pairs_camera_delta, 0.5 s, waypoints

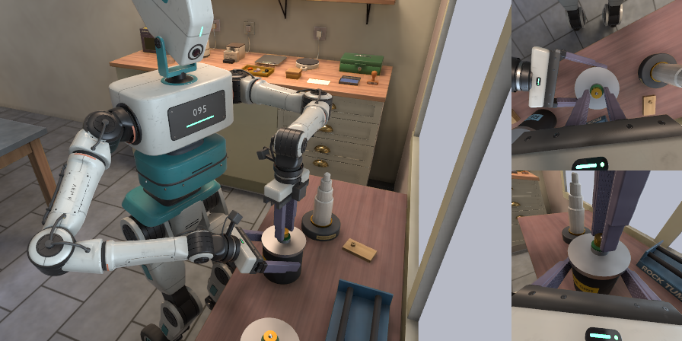R 74 222 977, 78 18 60, 46 48 -75, 109. L 75 156 935, -1 85 53, 62 -41 67, 34. Base. Camera 779, 0 -85 -53

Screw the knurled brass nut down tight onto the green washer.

R: position x=+0 y=+0 z=+0 rotation rx=-0.1 ry=-0.1 rz=+0.0 grip=-5 | L: position x=+0 y=+0 z=+0 rotation rx=+0.2 ry=-52.3 rz=-33.0 | base forward=+0 left=+0 turn_left=+0.0
